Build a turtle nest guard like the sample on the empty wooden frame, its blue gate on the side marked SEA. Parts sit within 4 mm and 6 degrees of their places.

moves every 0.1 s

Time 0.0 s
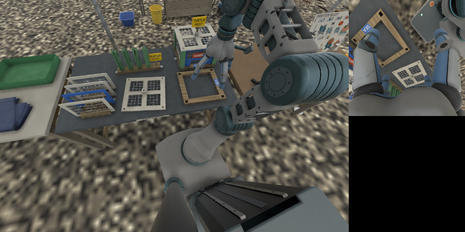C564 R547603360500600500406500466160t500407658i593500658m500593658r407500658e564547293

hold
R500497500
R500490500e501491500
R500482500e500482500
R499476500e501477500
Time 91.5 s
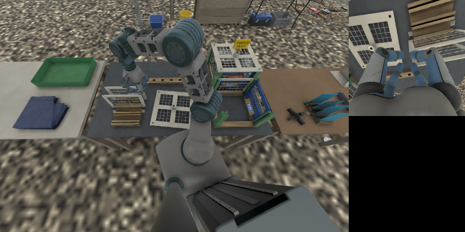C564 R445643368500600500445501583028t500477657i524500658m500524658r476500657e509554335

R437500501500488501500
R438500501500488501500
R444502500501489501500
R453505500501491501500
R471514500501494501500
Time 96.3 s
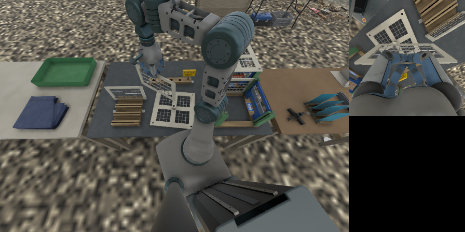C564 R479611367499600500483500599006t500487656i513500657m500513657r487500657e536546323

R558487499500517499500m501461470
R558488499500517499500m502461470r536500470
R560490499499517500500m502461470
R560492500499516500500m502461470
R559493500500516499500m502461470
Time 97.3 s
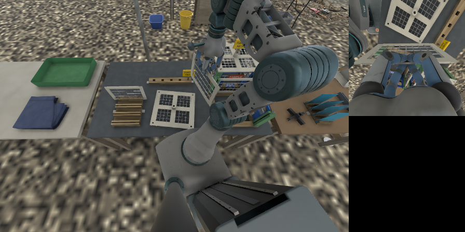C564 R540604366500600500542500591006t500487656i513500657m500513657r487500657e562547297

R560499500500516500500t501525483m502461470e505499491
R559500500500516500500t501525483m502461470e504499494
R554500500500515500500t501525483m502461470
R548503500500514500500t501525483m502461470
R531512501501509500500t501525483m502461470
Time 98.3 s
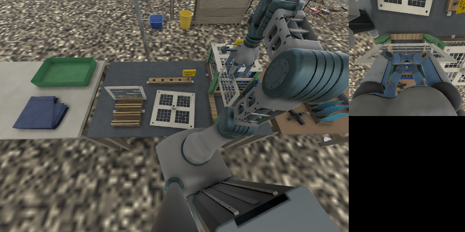C564 R577614365500600500571500570006t500487656i513500657m500513657r487500657e565546294

R500502500t501525483m503461470
Rt501525483m503462470
Rt501525483m503462470
Rt501525483m503462470
R499499500t501525483m503462470
Rt501525483m503462470
Rt501525483i460500467m503462470
Rt501525483m503462470
Rt501525483m503462470
Rt501525483m503462470
R500500500t501525483m503462470
Rt501525483m503462470
Rt501525483m503462470
Rt501525483m503462470
Rt501525483m503462470
Rt501525483m503462470
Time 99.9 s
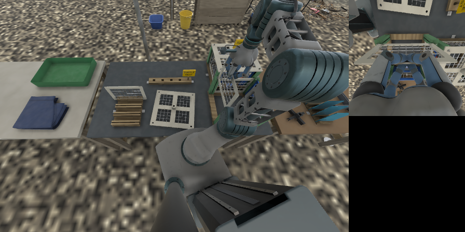C564 R577614365500600500571500570006t500487656i513500657m500513657r487500657e565546294

R500501500t501525483m503462470
R500505501t501525483m503462470
R500508502t501525483m503462471r536500471
R500508502t501525483m503462471
R500508500t501525483m503462471
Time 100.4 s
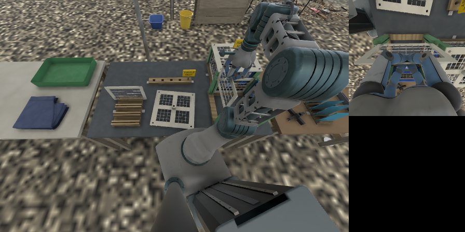C564 R577618366500600500571500570006t500487656i513500657m500513657r487500657e565546295

R500508499t501525483m504462471
R500512499t501525483m504462471
R500519500t501525483m504462471
R500527499t501525484i459500467m504462471
R500533499t501525484m504462471
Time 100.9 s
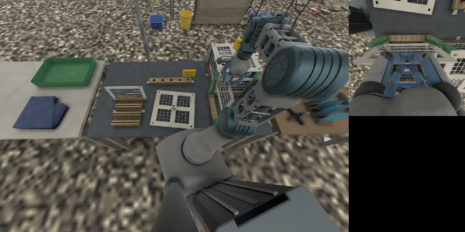C564 R577629366500600500571500570006t500487656i513500657m500513657r487500657e565546297

R500537499t501525483m504462471
R500538499t501525483i460500468m504462471
R500538498t501525483m504462471
R500537498t501525484m504462471
R500533499t501525483m504462471e506502516
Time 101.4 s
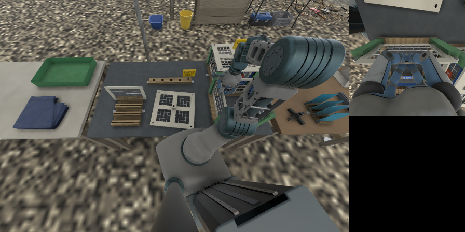C564 R577648365500600500571500570006t500487656i513500657m500513657r487500657e567546304

R500526499t501525484m504462471
R501518498t501525483m504462471
R500512499t501525483m504462471
R500506500t501525483m504462471
Rt501525483m504462471
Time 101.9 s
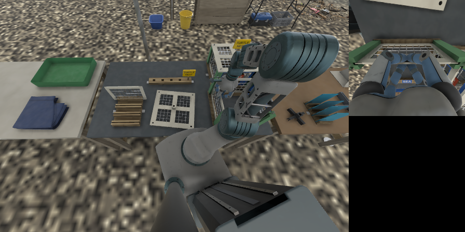C564 R577657365500600500571500570006t500487656i513500657m500513657r487500657e568547309

Rt501525483m504462471
Rt501525483m504462471
Rt501525483m504462471
R500501500t501513493i477500487m503479488r520500488
Rt500501500i499500500m500499500r501500500
Rt500498500i502500500m500502500r498500500
Rt500496499i504500499m500504499r496500499
Rt500491499i510500499m500509499r492500499
Rt500490500i510500499m500510499r491500499
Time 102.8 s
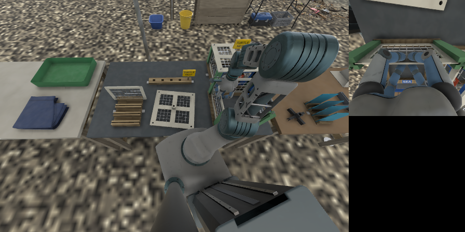C564 R577657365500600500571500570016t500482656i518500657m500518657r482500657e568547309

Rt500493501i508500500m500508500r492500500
Rt500498501i503500500m500503501r497500501
Ri500500501m500500501
Rr501500501
Ri499500500
hold
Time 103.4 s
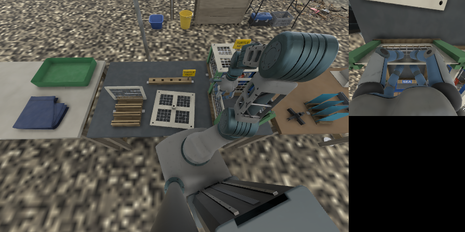C564 R577657365500600500571500570029t500476657i524500658m500524658r476500658e568547310

R500495500
R500487500
R497477500500499500500
R492468501500498500500
R478469503500494500500
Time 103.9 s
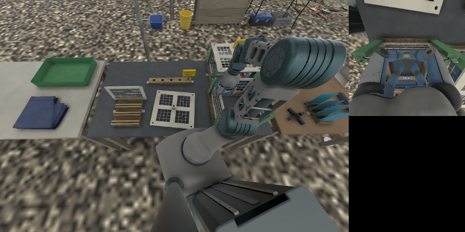C564 R575646365500600500569500572029t500476657i523500657m500524658r476500658e567546304

R460480505500489500500
R446492507500485500500
R439498508499483500500
R437500508499482501500
R436500507500483501500
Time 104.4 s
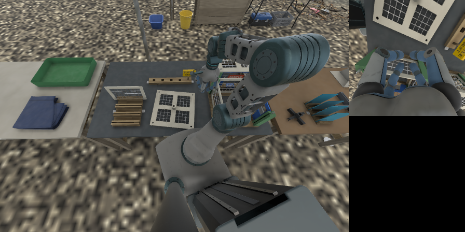C564 R545643369500600500545500589029t500476657i523500657m500524658r476500658e561546305

R437500507500483500500
R437500507500482500500
R436500508500482501500
R437500507500482501500
R437500507500482501500
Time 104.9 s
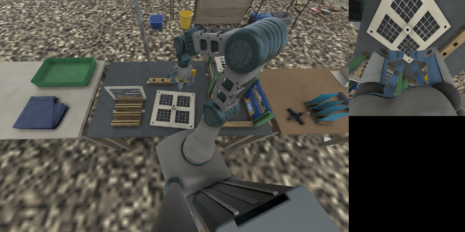C564 R510643373501600500514500599029t500476657i523500657m500524658r476500658e548546318

R437500508500483501500
R437500508500483500500e465506527
R437501508500482500500
R438501507500482501500
R437500508501482501500
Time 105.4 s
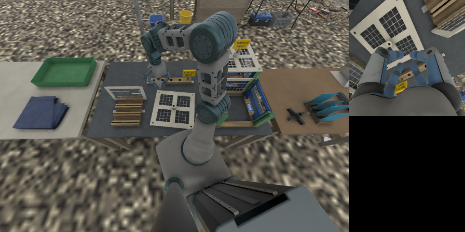C564 R476643378501600499480501598029t500476657i523500657m500524658r476500658e528550332

R437500508501483501500
R437500507500483501500
R437500507500482501500
R437500508501482501500
R437500508501483501500
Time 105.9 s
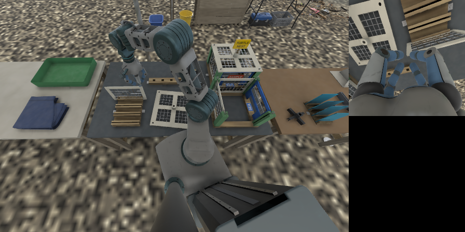C564 R442643382500600499450501586029t500476657i523500657m500524658r476500658e501558342

R437501507501483500500
R441502507501483500500
R447502506501485501500
R462508505500490501500
R480519503500495501500
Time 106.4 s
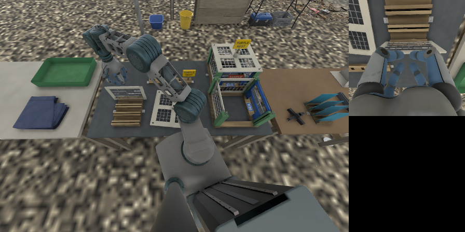C564 R415646385501600499429501571029t500476657i523500657m500524658r476500658e476571347

R492522502501498501500
R499516501
R500510500
R501506500e502503501
R501503500e502503501
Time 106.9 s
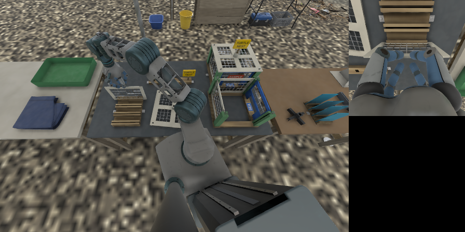C564 R414653386500600500429500570029t500476657i523500657m500524658r476500658e474574348

R500501500
hold
hold
hold
R501504500
R501510500
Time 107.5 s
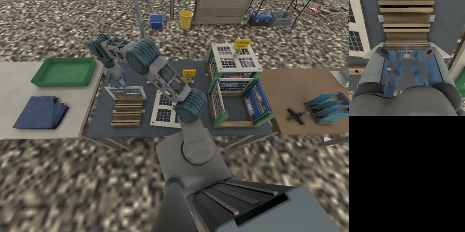C564 R414654386500600500429500570029t500476657i523500657m500524658r476500658e474575348

R500513500
R500514501500499500500t500504500i495500500m500494500r505500500
R500512500
R500509500t500505500r505500500
R500504500t500505500i495500500m500494500r506500500
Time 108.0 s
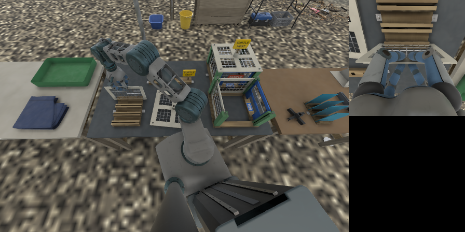C564 R414660386500600500428500570018t500481657i519500657m500518658r481500658e473577349

Rt500505500i495500500m500494500r505500500
Rt500505500i495500500m500494500r506500500
Rt500499500i499500500m500499500r503500500
Rt500510495i485500492m500484491r516500491
Rt500520487i470500480m500469478r530500479
Rt500527482i461500469m500460468r539500469
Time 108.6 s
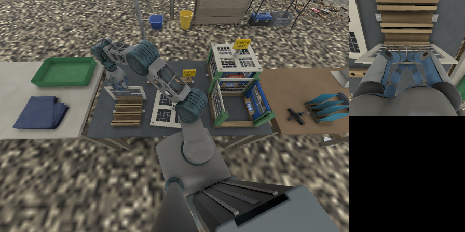C564 R414660386500600500428500570010t500485657i515500657m500514658r487500657e473577349

Rt500525483m500462470r537500471
Rt500524484i464500471r536500471
hold
Ri464500472
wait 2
R500490500
R500480500
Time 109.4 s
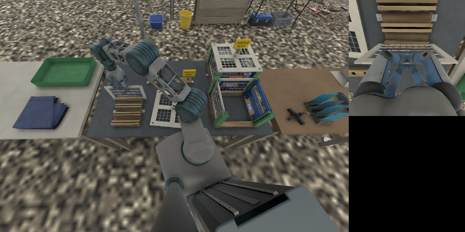C564 R414658386500600500428500570007t500486656i513500656m500512657r488500656e474576348

R501468500
R503460499
R511458498
R522462496
R538471494
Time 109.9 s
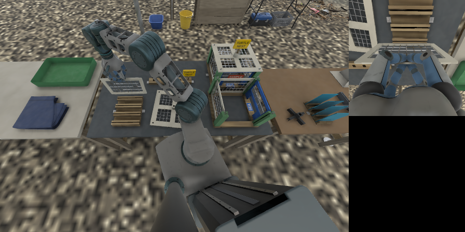C564 R419640385500600500428500569007t500487656i513500656m500512657r488500656e480568346

R551480492
R557485490e553476489
R558487490
R558487490
R558487490
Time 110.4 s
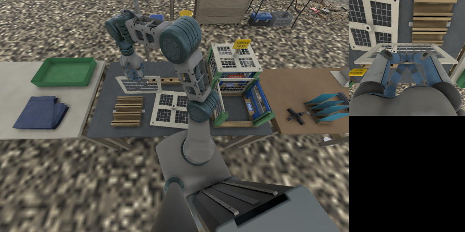C564 R451631379499600501428499570007t500487656i513500656m500512657r488500656e507555338

R558486490
R558486490
R557487490
R557487490
R558487491
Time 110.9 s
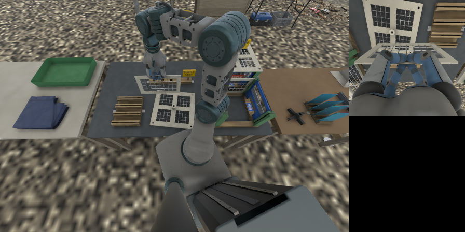C564 R482624374499600501428499569007t500487656i513500656m500512657r488500656e533547327

R558486491
R558486490
R557487490
R557487490
R558486491
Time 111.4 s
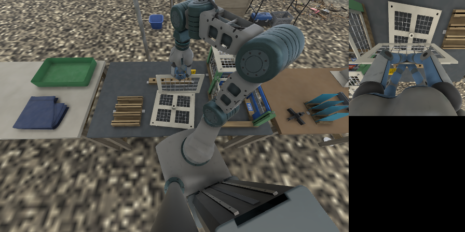C564 R510617369499600501428499569007t500487656i513500656m500512657r488500656e554546311

R558486491499501499500
R558487491e523501472
R557487491
R558486490
R557487489
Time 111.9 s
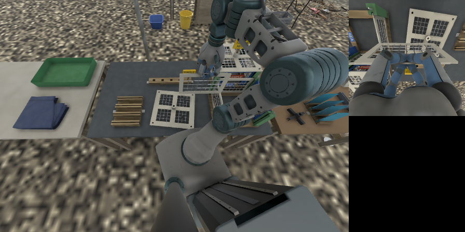C564 R545610363500600500429500570007t500487656i513500656m500512657r488500656e565547295

R556489487t500523485i464499471m501463470
R556490485
R556491482
R555493479
R554495477
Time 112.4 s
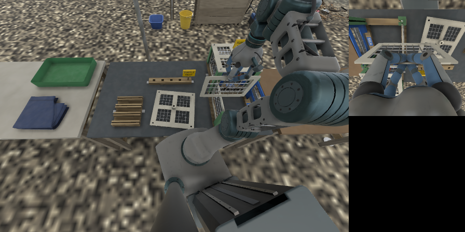C564 R575605352500600500429500570007t500487656i513500656m500512657r488500656e566547282

R553497475
R552497472
R552498470e501498487
R551498470
R547500472
